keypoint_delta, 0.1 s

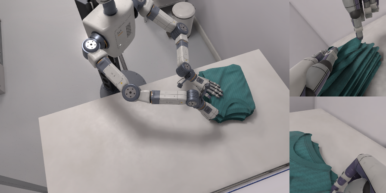R 351 1234 539, 29 91 31, 73 0 -69, 0, tips 16 37 126, 17 50 125, 6 45 63, -10 43 56, -22 41 51. L 337 1285 674, 37 90 -23, -77 44 47, 30, tips 55 -104 74, 27 -143 97, 5 -153 102, -18 -145 97, -40 -123 85. Base. Camera 1333, -3 89 46, 100 4 0

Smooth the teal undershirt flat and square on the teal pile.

R500500500497500503503500497t502522492i504480491m500500500r500500500l501499500 L500506500503498498497502502t500500500i500500500m500500500r500501500l501501501 B500500500
